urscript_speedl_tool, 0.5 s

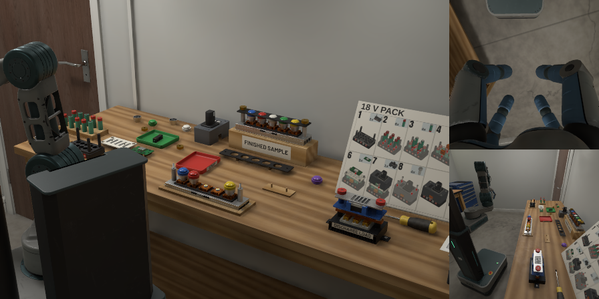R -715 736 1434, 0 100 0, -100 0 8, 61, tips 0 -40 158, 39 0 157, 0 40 158, -40 0 157. Base. Camera 875, 0 40 92, 100 0 0

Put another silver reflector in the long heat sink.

speedl(in_tool([0.000, 0.000, 0.000, 0.00, 0.00, 0.00]), a=5)
rq_move(159)
set_thumb([0.000, 0.000, 0.000])
set_index([0.000, 0.000, 0.000])
set_middle([0.000, 0.000, 0.000])
set_ring([0.000, 0.000, 0.000])
set_base([0.282, 0.014, 0.209])
